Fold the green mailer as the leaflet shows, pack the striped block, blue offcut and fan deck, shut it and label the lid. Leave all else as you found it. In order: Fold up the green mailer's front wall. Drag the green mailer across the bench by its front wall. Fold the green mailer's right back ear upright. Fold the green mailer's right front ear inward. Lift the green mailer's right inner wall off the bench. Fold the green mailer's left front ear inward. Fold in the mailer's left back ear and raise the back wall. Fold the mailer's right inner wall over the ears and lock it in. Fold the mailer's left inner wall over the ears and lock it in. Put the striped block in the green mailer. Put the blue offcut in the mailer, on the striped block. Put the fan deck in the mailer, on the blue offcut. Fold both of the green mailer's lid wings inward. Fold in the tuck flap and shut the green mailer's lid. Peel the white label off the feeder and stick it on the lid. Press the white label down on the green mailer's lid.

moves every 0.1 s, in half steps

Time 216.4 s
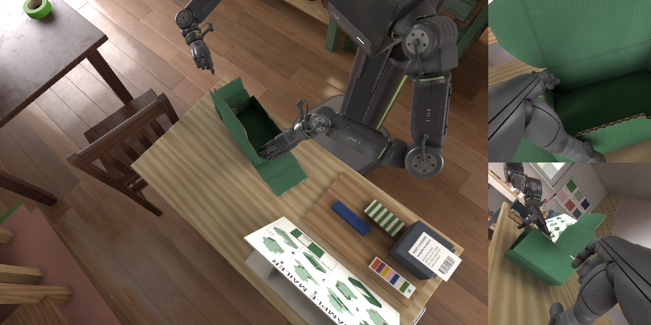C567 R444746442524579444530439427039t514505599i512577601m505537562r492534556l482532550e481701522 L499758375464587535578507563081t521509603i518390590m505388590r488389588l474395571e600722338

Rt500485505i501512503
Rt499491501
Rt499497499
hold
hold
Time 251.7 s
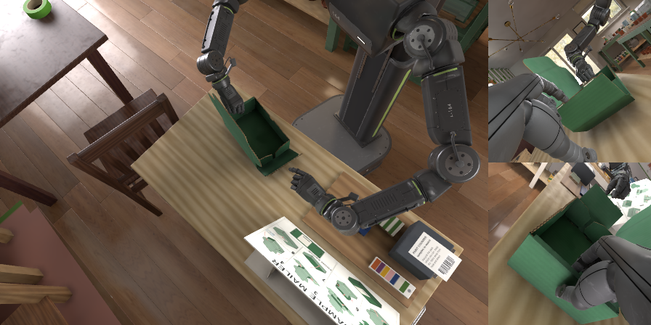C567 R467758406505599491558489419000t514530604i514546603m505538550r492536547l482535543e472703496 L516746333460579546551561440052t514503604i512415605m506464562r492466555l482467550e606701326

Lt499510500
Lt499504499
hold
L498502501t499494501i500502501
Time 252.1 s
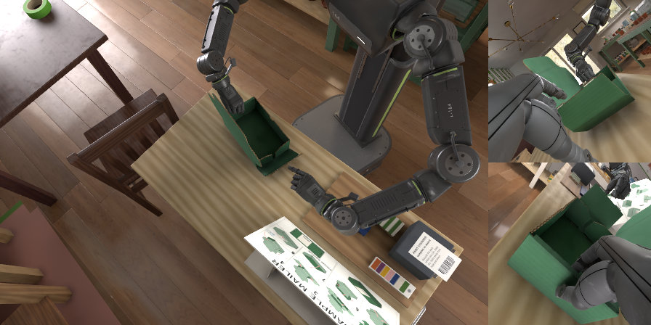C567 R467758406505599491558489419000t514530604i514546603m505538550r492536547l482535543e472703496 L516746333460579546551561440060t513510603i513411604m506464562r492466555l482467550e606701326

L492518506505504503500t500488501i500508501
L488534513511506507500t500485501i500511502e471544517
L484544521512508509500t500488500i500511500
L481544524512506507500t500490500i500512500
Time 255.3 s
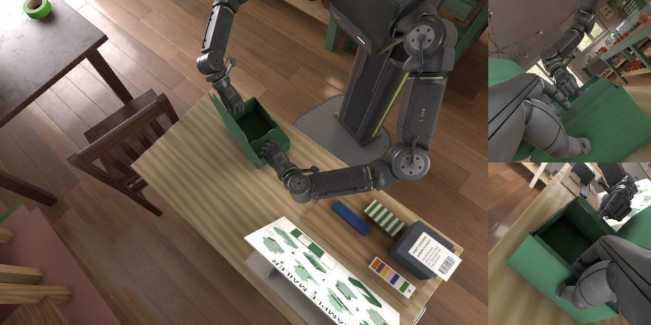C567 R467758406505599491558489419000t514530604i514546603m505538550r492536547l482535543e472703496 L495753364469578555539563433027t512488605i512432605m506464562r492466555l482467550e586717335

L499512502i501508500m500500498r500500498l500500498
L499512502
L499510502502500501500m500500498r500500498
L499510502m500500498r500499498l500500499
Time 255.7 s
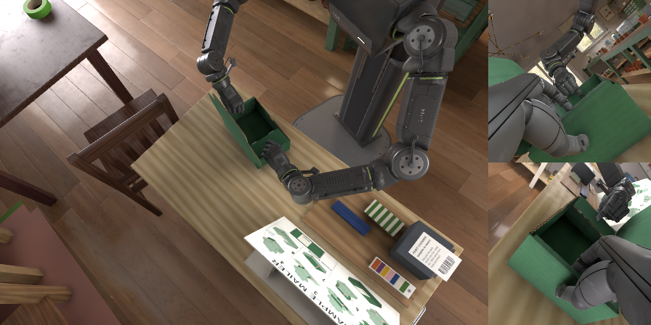C567 R467758406505599491558489419000t514530604i514546603m505538550r492536547l482535543e472703496 L496754364468577555539564434022t513483604i512434606m506464560r492466553l482467548e586717335

Lt501496500i501507499
hold
hold
hold
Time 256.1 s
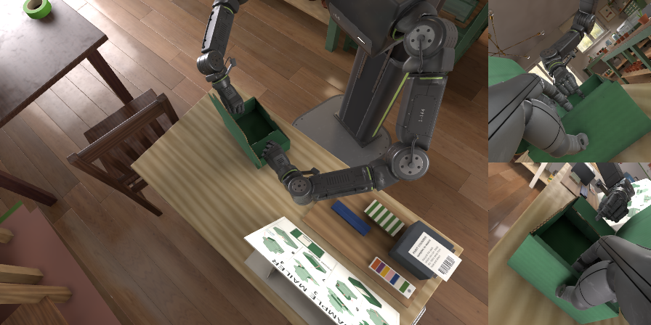C567 R467758406505599491558489419000t514530604i514546603m505538550r492536547l482535543e472703496 L496754364468577556539564434021t513483604i513435605m506464559r492465552l482467547e586718335

hold
L499514504503500503500
L499520504505500503500
L499524504507500504500
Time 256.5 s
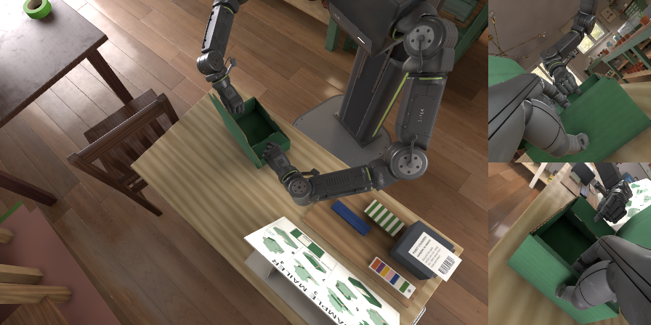C567 R467758406505599491558489419000t514530604i514546603m505538550r492536547l482535543e472703496 L496755364467575557538566435021t513483604i513435605m506464558r492465552l482467547e586718336

L499522504
L499524504500500500500
L498526506497500497500t500497500
L498526506491500494500
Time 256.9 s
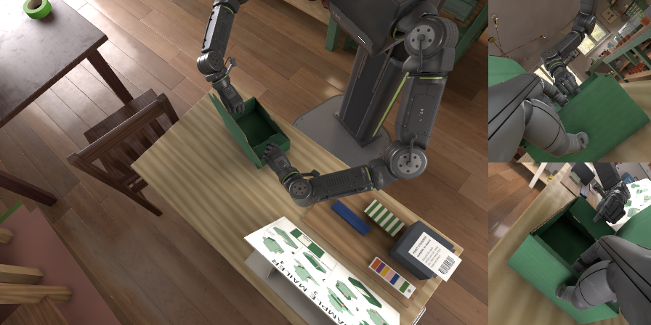C567 R468758406505599491558489419000t514530604i514546603m505539550r492536547l482535543e472703496 L496756363466575557538566435020t514481604i513435605m505461557r492465552l482467547e585719337

L496526507490500491500
L496526507487502488500e494490492
L496526507483500487500e494486490
L496526507479500484500t499495499i500508499
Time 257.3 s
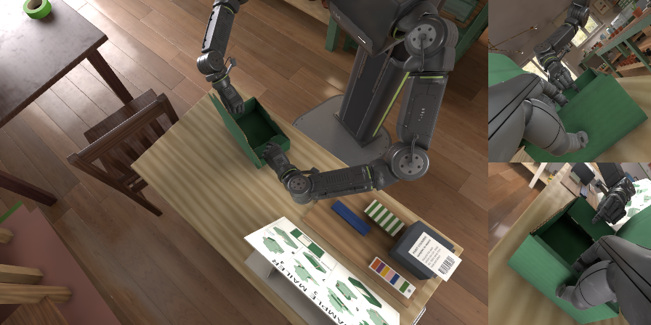C567 R468758406506599491558489419000t513530604i514546603m505539550r492536547l482535543e472703496 L496756363470582549541558429019t514480604i513437605m506461555r492465552l482467547e585717335

L495526509477500484500
L498524508476500481500t499495499
L498524506474500481500t500495499i501506499
L498524506470500480500
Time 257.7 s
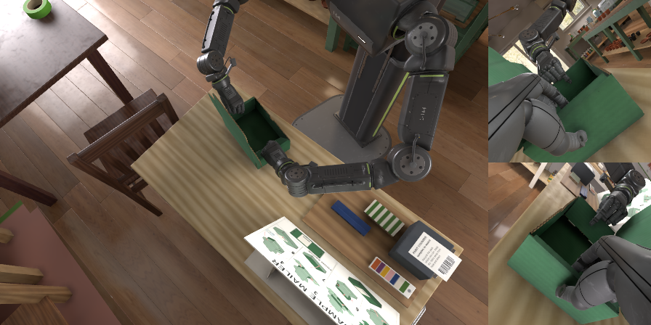C567 R468758406506599491558489419000t513530604i514546603m505539550r492536547l482535543e472703496 L496757363477589538545545423015t513479603i513441605m506461553r492465552l482467547e585712332

L498522506468500479500t500495500
L501518504467502477500
L501514504467502477500t500495500i500503500
L501510504476500483500t500495499i500503500
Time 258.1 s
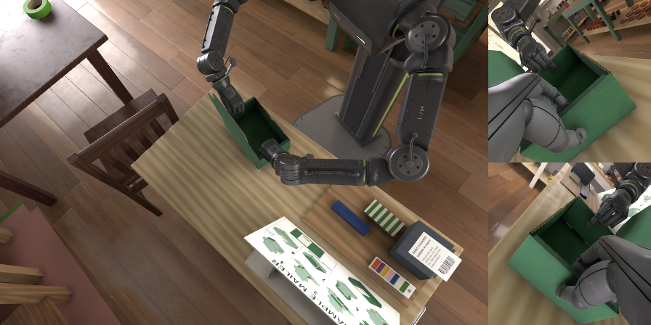C567 R467758406506599491558489419000t513530604i514546603m505539550r492536547l482535543e472703496 L496758363490598518549520415009t514476604i514445604m506463554r492465552l482467547e581707329

L501510504486500492500t500493498i500505499
L501510504495500497500t500492498i501506498l500500499
Lt500492498i501507498m500500503r500500499
Lt500491498i501508498l500499499
L501508502t501489497i501509498
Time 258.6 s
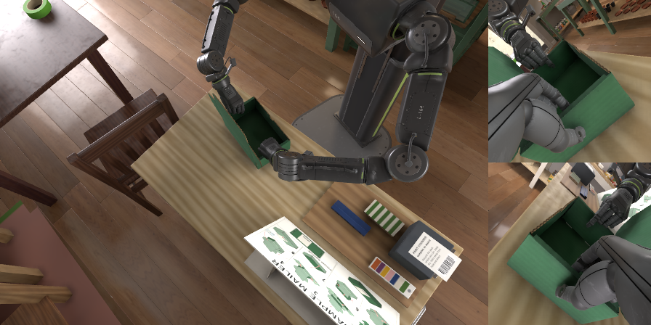C567 R467758406505599491558489419000t514530604i514546603m505539550r492536547l482535543e472703496 L496758363492599514550516415006t514474604i514447604m506464554r492465551l482466546e580706329

L501506502t501487496i501510497
L501502502499500498500t500486496i501511497
L501502502497500497500t501485495i502512496r500500499
L499500502t501484495i502514496m500500502
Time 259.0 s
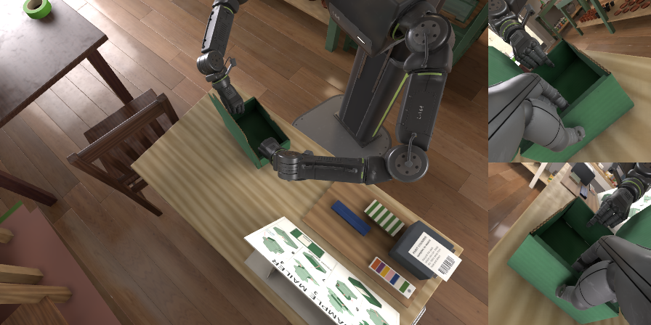C567 R467758406506599491558489419000t514530604i514546603m505539550r492536547l482535543e472703496 L496758363493599513550515415005t513473604i513447604m506464555r492465551l482466546e580705329

Lt501482494i502515495l500500499
L499502502498502499500t502481493i503517494
Lt502479492i503518493
Lt502478491i503519492m499499501r500499499
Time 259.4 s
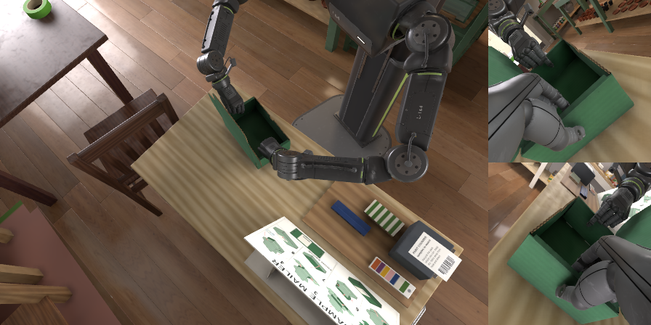C567 R467758406505599491558489419000t514530604i514546603m505539550r492536547l482535543e472703496 L496758363493599512549514414004t513473604i513449604m506464555r492465550l482466545e580705329

L499502502499500498500t502477491i503519492
L499504502497500497500t503475490i504520492m500499501
Lt502474489i502520491m500500501l500500499
L501508504497500497500t502473488i502520490
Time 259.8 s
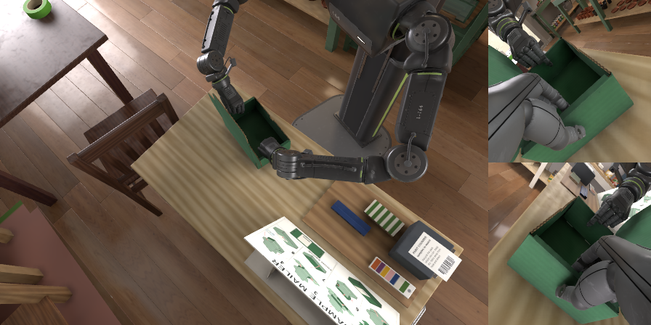C567 R467758406505599491558489419000t513530604i514546603m505539550r492536547l482535543e472703496 L496758363494599511550512414004t514473604i514450604m505463554r492465549l482466545e579705329

L499512504495500497500t503472487i504521490r500500499e492494498
L499514504495500497500t503471486i504522489m500500501
L499514502t503470485m500500501
Lt503469484i504523488l500499499
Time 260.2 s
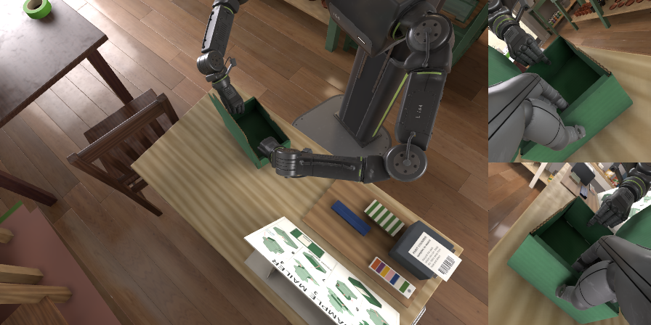C567 R467758406506599491558489419000t513530604i514546603m505539550r492536547l482535543e472703496 L496758363496600508550509414004t514473604i514451604m505462553r492465548l481465544e578703328

Lt503468484i505524488m500500501r499499499
Lt504467483i505525487
Lt504467482i505526486m500500501
hold
L500506500504500501500t504466481m500500499r500500499
L502498501507500504500
L502496501509500505500
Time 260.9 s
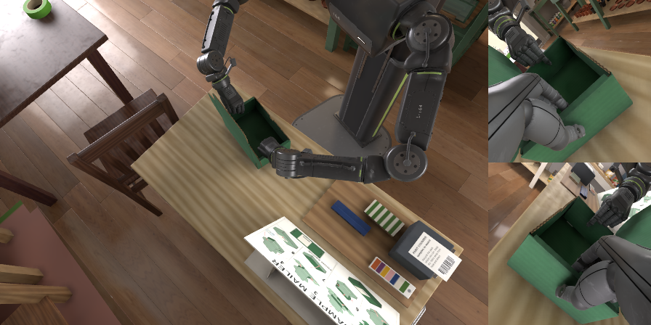C567 R467758406506599491558489419000t513530604i514546603m505539550r492536547l482535543e472703496 L496758363495599510550511414003t514472604i514452604m505462552r491464547l481465543e579704328

L500494500509500505500
L500494500507500504500
L500494500505500503500
L500498500503500503500
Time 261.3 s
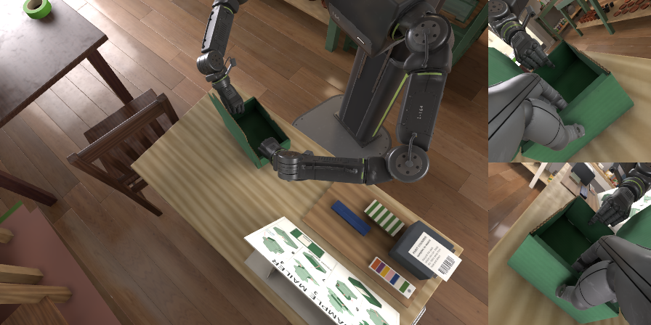C567 R467758406505599490558489419000t514531604i514546603m505538550r492536547l482535543e472703496 L496757363493599514549516414002t514472604i514454603m505461552r491464547l481465543e580704328

L499498502504500501500
hold
hold
hold
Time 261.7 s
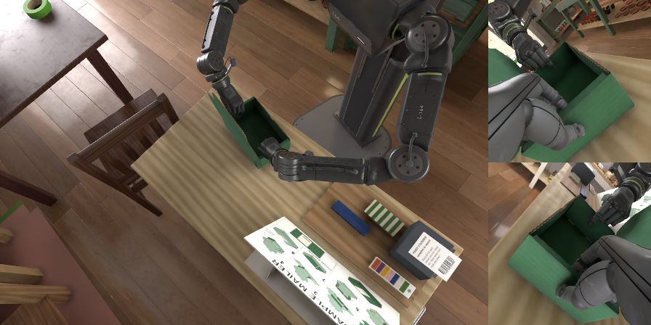C567 R467758406506599490558489419000t514531604i514546603m505538550r492536547l482535543e472703496 L496757363492599515549517414002t514472604i514454603m505461552r491464547l481465543e580704328

L502502501498498499500t504466481i505521487m500501501
L502504501496498499500
L501506502495498497500
L501506502495500497500
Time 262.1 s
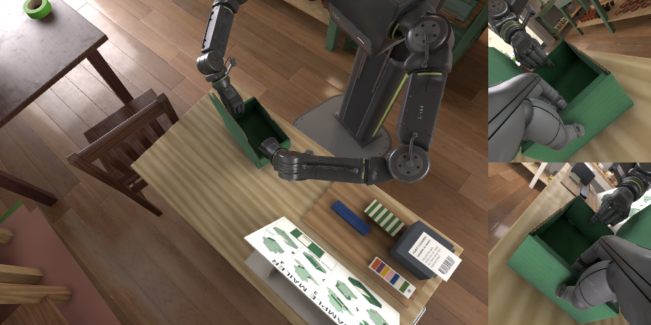C567 R467758406506599491558489419000t513530604i514546603m505538550r492536547l482535543e472703496 L496757363493599513550514415001t514471604i514454603m505461552r491464547l481465543e581704328

L501506502495500497500
L499506502495500497500
L499508502495500497500
L499510502495500497500
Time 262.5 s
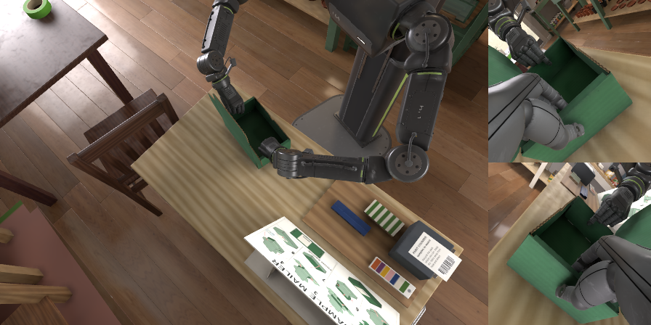C567 R467758406505599491558489419000t513530604i514546603m505539550r492536547l482535543e472703496 L496758363495599509550511414000t514471603i514454603m505461551r491464547l481465543e580704328

L499512502495500497500
L499514502
L499514502497500497500
Li504521488
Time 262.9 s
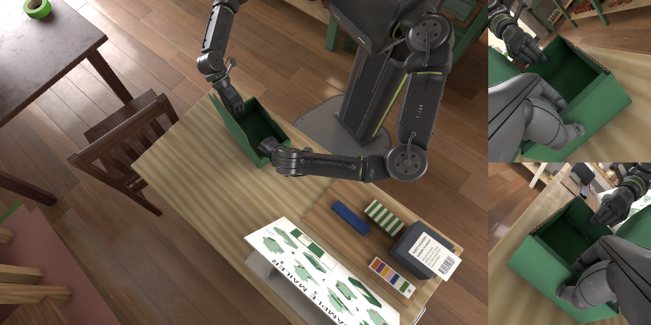C567 R468758406505599491558489419000t513530604i514546603m505539550r492536547l482535543e472703496 L496758363496600506550508414000t514471604i514454603m505462550r491464547l481465543e579703328

hold
hold
L502516501499500498500
hold
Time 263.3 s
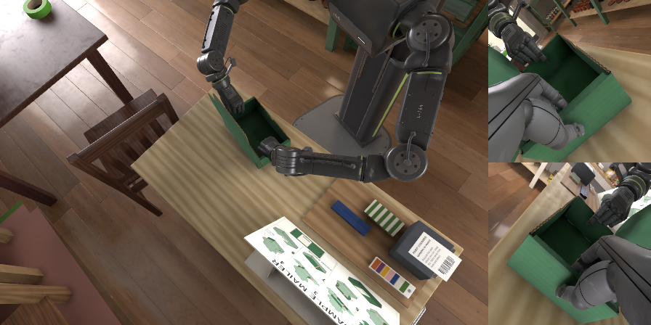C567 R468758406505599491558489419000t513530604i514546603m505539550r492536547l482535543e472703496 L496758363496600505550506414000t514471604i515454603m505462550r491464547l481465543e579703328

L501518502497500495500
L501518502497500495500t503469483i504523486
L501520502495500495500
L501522502495500495500
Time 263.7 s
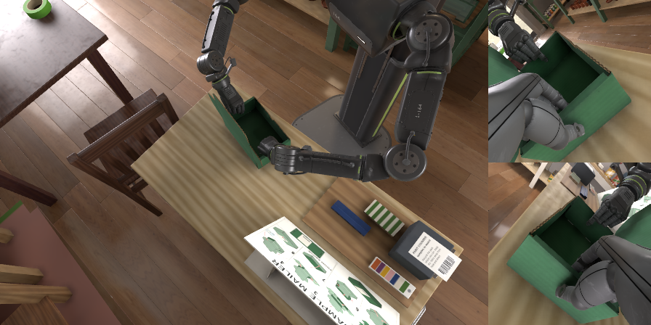C567 R468758406505599491558489419000t513530604i514546603m505539550r492536547l482535543e472703496 L496758363498600503551504414000t514471604i515455603m505462549r491464547l481465543e578703328

L501522502495500495500
L501522502495500495500
hold
L502522501
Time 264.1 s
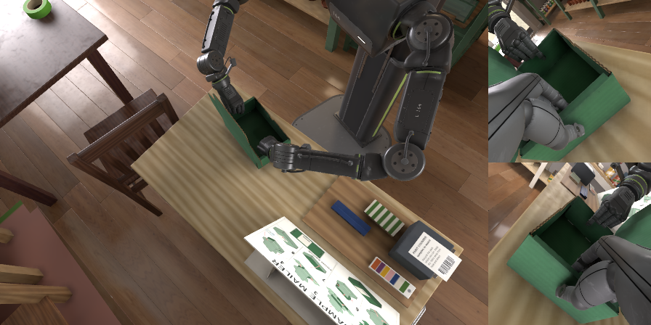C567 R468758406505599491558489419000t513530604i514546603m505539550r492536547l482535543e472703496 L496758363500600500551500414000t514471604i515455602m505462549r491464547l481465543e577702328

hold
L502522501
hold
L502520501502502499500
L501514502509500505500
L499506502518500509500
L499500504520500510500
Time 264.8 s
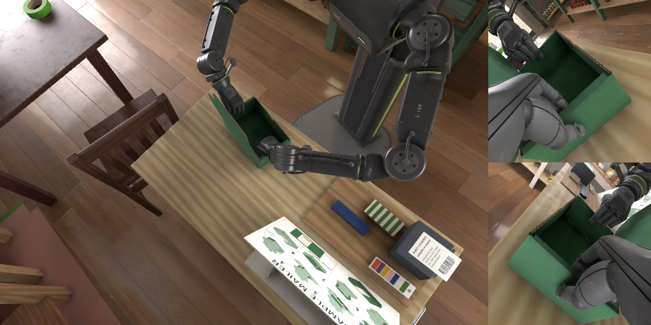C567 R467758406506599491558489419000t513530604i514546603m505539550r492536547l482535543e472703496 L496758363497600504551505414000t514472604i515455602m505462550r491464547l481465543e578703328

L499498504518500509500
L498498506
hold
hold
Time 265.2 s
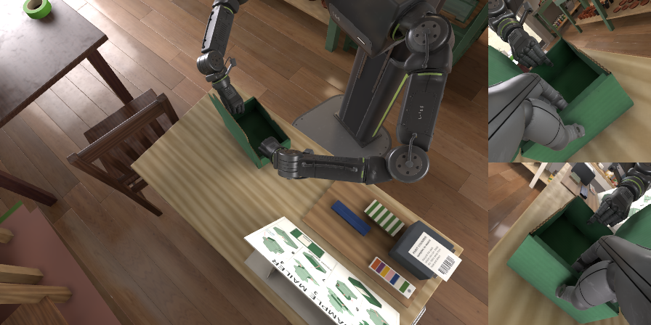C567 R467758406505599491558489419000t513530604i514546603m505538550r492536547l482535543e472703496 L496758363493599511551513415001t514472604i515456602m505461551r491464547l481465543e580704328

hold
L497502505500500500500
L497506505499500498500
L497510505495502497500
L497514505495500495500
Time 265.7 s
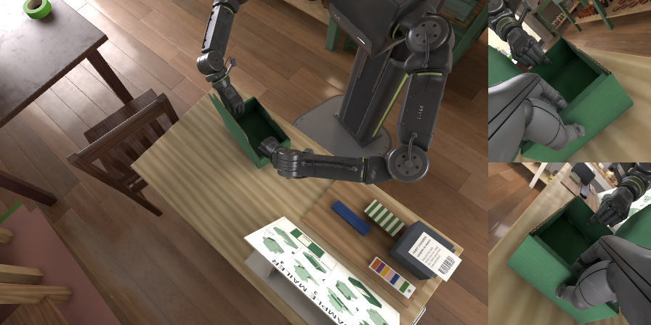C567 R467758406505599491558489419000t513530604i514546603m505539550r492536547l482535543e472703496 L496758363494599510550511414001t514472604i515456602m505461551r491464547l481465543e580704328

L497514505495500497500
hold
hold
hold
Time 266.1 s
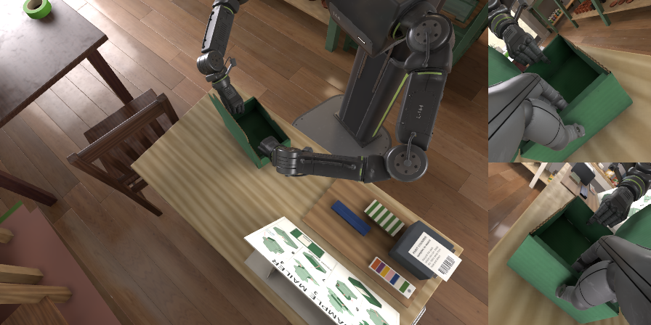C567 R467758406505599491558489419000t513530604i514546603m505539550r492536547l482535543e472703496 L496758363495600507551508414001t514472604i515456602m505461551r491464547l481465543e579704328

hold
L499516504504500499500t503470485i503518489
L499518504506500502500t502474488i502514492
L499522504508500502500t502478491i502512494
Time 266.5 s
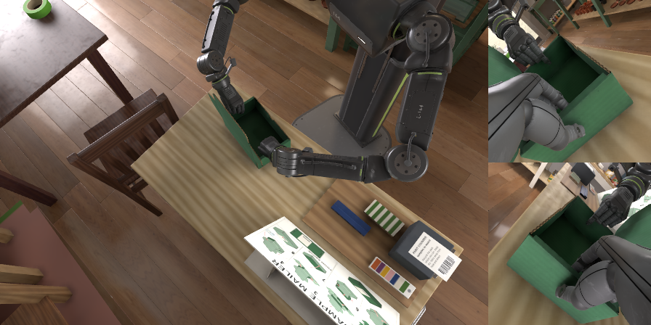C567 R467758406505599491558489419000t513530604i514546603m505539550r492536547l482535543e472703496 L496758363494600508551510414001t514472604i516456602m505461551r491464547l481465543e579704328

L499524504t501480492i501509495
L501526504t501481493i500508496
L501528504t501482494i500506497
Lt500483494i500505498
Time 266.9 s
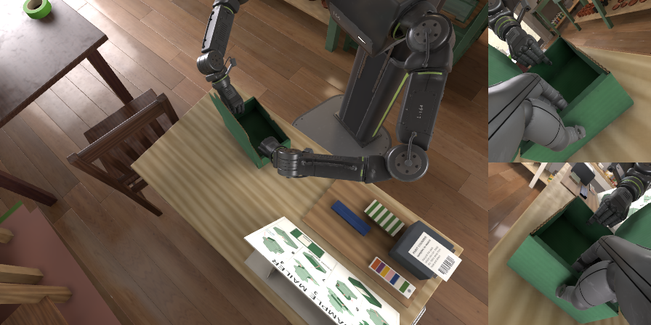C567 R467758406505599491558489419000t513530604i514546603m505539550r492536547l482535543e472703496 L496758364494599509551511414002t514474604i515456602m505461550r491464547l481465543e580705328

L499530502501500496500t500484495
Li500504498
hold
L501526502501500498500t501484495i501503499
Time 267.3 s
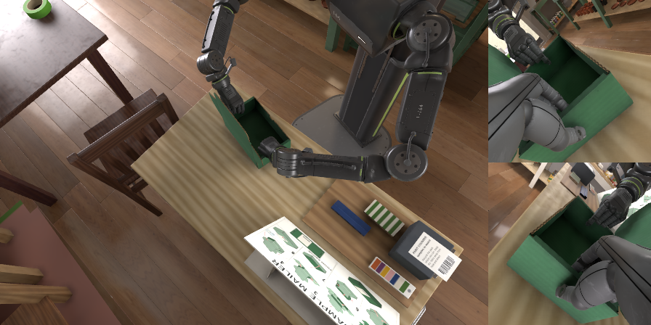C567 R467758406505599491558489419000t513530604i514546603m505539550r492536547l482535543e472703496 L496759364494599509551510414003t514474604i514456602m505462550r491464547l481465543e579705329

hold
hold
R501514502t503526487i504480489m500500502 L501514502t500488497i500502499m500500502
R501506502t501510497i501493497m500500501 L501504502t500496499i500501499m500500501
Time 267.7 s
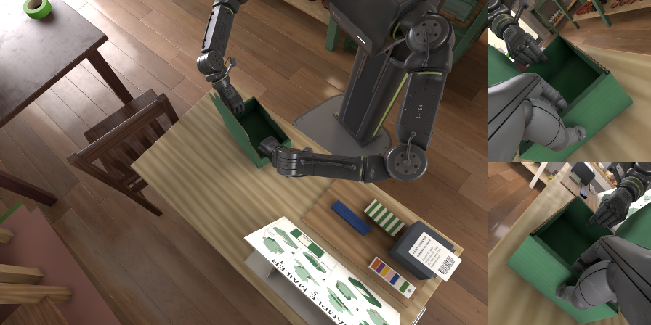C567 R467758406506599491558489419000t513530604i514546603m505539551r492536547l482535543e472703496 L496759364495600508551510414003t514474604i515456602m505461550r491464547l481465543e579704328

R501504502t500499500i500501500 L501500502t500501500i500499500
R501500502t500499500i500501500 L499496502t500501500i500499500
R501498504t500499500i500501500 L501494502t500502500i500498500
R501494504t500498500i500502500 L501490502t500502500i500498500
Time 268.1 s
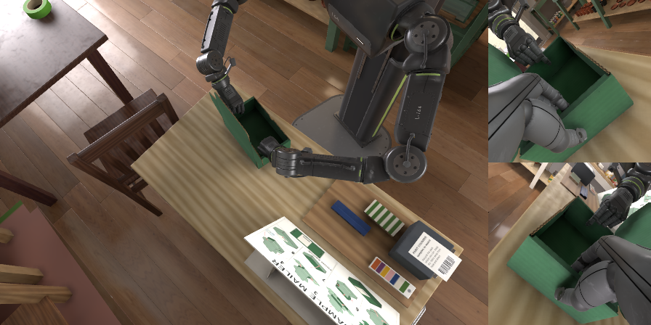C567 R467758406506599491558489419004t513528604i514549604m505539551r492536547l482535543e472703496 L496758364495599509551510414006t514477604i515454602m505462551r491464547l481465543e579704328

R501484502t500492500i500507501m500499502r500500501l500500501 L501482502t500506500i499492502m500501503r500500501l500500501
R504472501t500489500i499513501m500499503r500497503l501497503 L501472502t500510500i499484503m500501505r500500503e498482493
R504448501t500492500i499510501m500500506r500498505l500499503 L502448501t499508500i498485502m500501508r500502505l501502503
R501426504i499505501m500501506r500499503l500499504 L504428499t499505500i499489501m500501507r500501503l501503504
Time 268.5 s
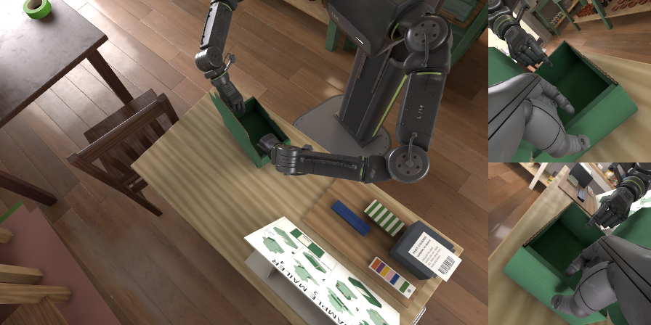C567 R468752406506599491558489419019t513518604i513561605m505538556r492534551l482534546e471701497 L496752364495599509551510414022t513486604i513439605m505463557r491465551l482466545e580702327

R496412514498502499500m500500505r500500502l500499503 L511426490500494500500m500500505r500501504l501501504
R493410525497504497500m500499504r500500502l501499503 L520436480500484500500m500500503r500501504l500500503
R485414550493508494500m500500502 L536452460500468500500i500499500m500500502
R475418570489512493500m500500502r500500502 L551462439498454499500i500499500l500500502
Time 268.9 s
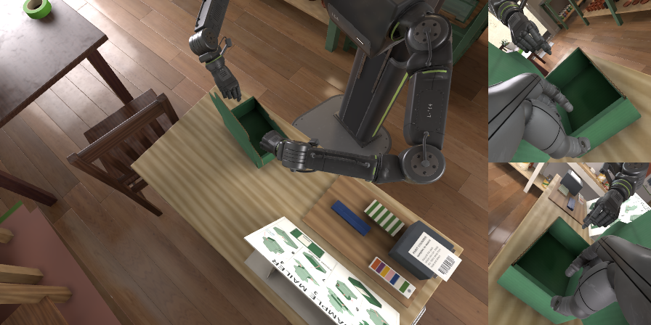C567 R466737411507599488555486417019t513518604i513561606m505538560r492534553l482533549e470695503 L499741359494599508560510421025t513487604i513435605m505463562r491466555l482467549e585696324

R465422598486514490500r500500502l500500501e521462599 L570474417499438498500
R462430610482516489500e532464606 L581480408499432498500
R473452586m500499501r500500502e527472578 L562490430501448498500
R486476546493508494500 L535494464500472500500
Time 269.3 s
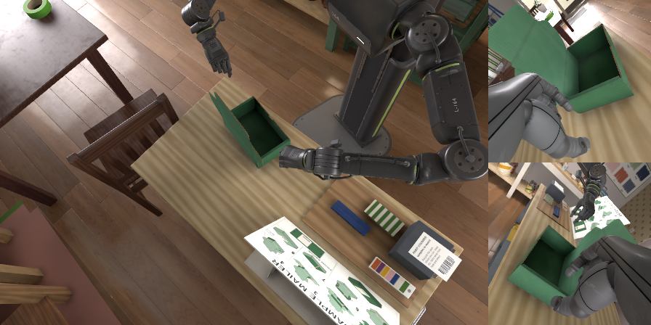C567 R461726427511597479547477415019t513518604i513561606m505537562r492534555l482533550e474689520 L511738346493600505584509446025t513487604i513435605m505464562r491466555l482467550e604689321

R494496513499502498500
hold
R500502500
hold
